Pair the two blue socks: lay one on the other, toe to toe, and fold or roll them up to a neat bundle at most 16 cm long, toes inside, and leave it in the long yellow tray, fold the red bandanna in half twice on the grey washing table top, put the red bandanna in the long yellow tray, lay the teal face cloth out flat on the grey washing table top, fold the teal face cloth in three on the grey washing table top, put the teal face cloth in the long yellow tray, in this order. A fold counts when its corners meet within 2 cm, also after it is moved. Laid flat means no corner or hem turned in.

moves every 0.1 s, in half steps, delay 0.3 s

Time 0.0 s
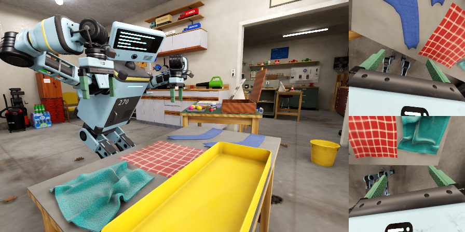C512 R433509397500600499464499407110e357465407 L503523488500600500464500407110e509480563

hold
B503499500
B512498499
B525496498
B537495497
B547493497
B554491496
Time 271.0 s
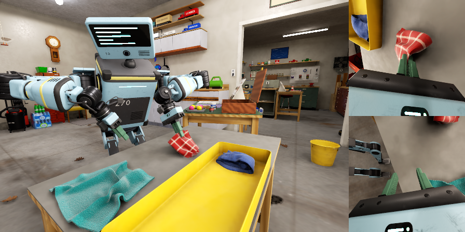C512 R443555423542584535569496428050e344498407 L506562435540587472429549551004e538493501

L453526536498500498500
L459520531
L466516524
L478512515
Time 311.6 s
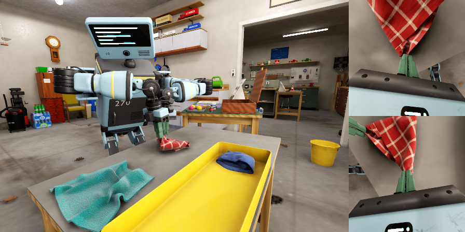C512 R482554421513598512575499434001e400495408 L488565463501600494401500487002e547503513

R490446472493494495500 L542430490493538491500
R494446473491494495500 L542430488493536489500
R498446471491494495500 L542428486493534489500
R506440473491498493500 L545428482493528489500
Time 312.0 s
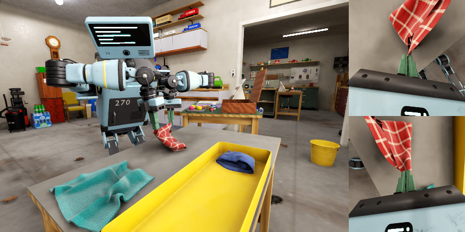C512 R480543416516598507578492438001e394488406 L496549462503599488401505515002e550493519

R512436469491500491500 L549428479494522485500
R519434468489500490500 L550426475494520483500
R523434469489500490500e505468509 L550426473494518483500
R525434469490502488500e507464511 L552428473494516485500e497464510
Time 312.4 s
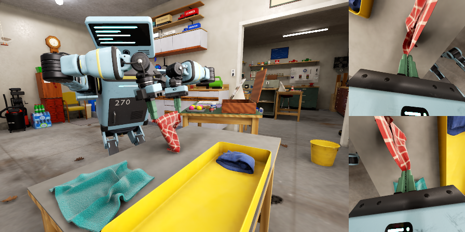C512 R480530410521598501579484441001e392483406 L505534458508598482408514536002e552486525

R525434469490502488500 L552428473494516485500e496464512
R529436468488500488500 L553432471492514483500
R533446466488500488500 L553442469492512483500
R542460461490502486500 L555456465490506484500
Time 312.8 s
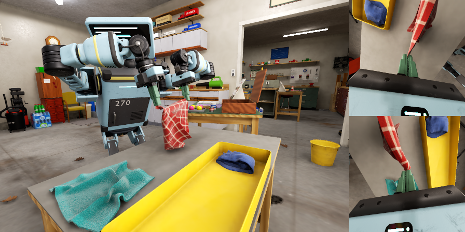C512 R485516403529596494577473442001e392476408 L517518452517596476416526547002e551478527

R548468460490502486500 L556466463490502484500
R552476461488500486500 L554474463490500484500
R548480462490500486500 L549478466490500486500
R534486472493502489500 L536484475491500489500e498492502
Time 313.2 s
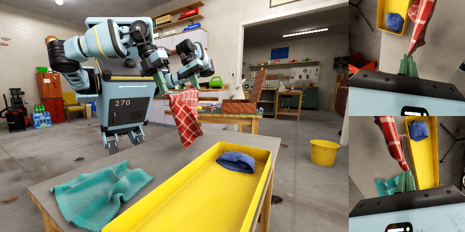C512 R492505395537592486574461445001e396472410 L528506446526592469423539551002e551473528

R523490483495502493500 L522490485495500493500
R511494491 L511494493
R505496497498500498500 L505498497
hold
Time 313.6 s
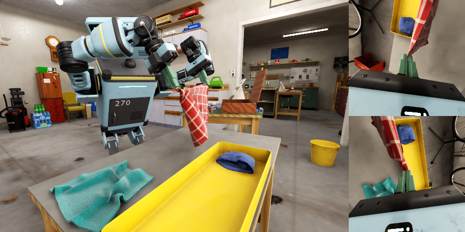C512 R501501389545587480570452447001e403472413 L538502439534587464427548549002e550472527

hold
hold
hold
hold
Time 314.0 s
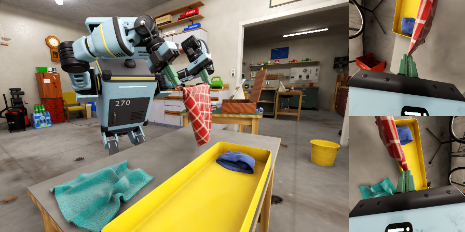C512 R503500388546586479569451447001e404472413 L539501439534587464428549548002e550472527

hold
hold
hold
L500500500498500498500
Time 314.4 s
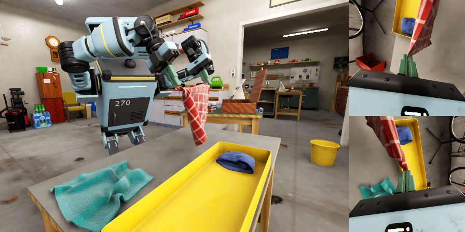C512 R503500388546586479569451447001e404472413 L539501439534587464428549548002e550472527

hold
hold
hold
hold
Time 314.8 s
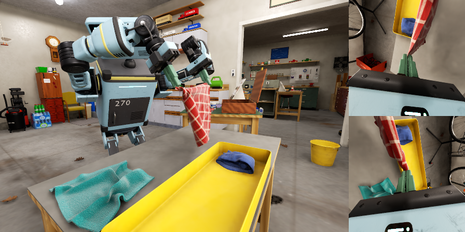C512 R503501388546586479569451447001e404472413 L539501439535586463428550548002e550472527

hold
hold
hold
hold
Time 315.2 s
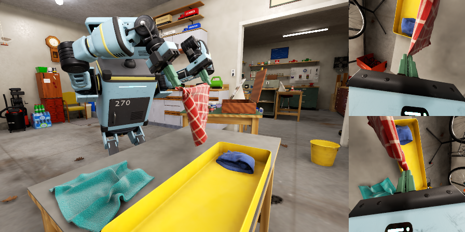C512 R502501388546586479569451447001e404472413 L539501439535586463428550548002e550472527

hold
hold
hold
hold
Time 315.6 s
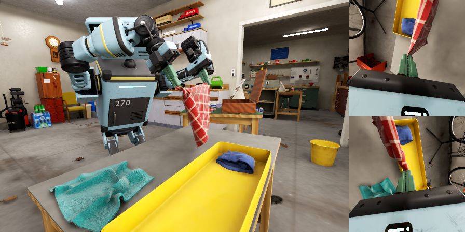C512 R502501388546586479569451447001e404472413 L539501439535586463428550548002e550472527

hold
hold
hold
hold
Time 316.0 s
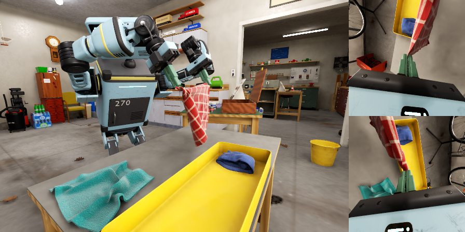C512 R503501388546586479569451447001e404472413 L539501439535586463428550548002e550472527

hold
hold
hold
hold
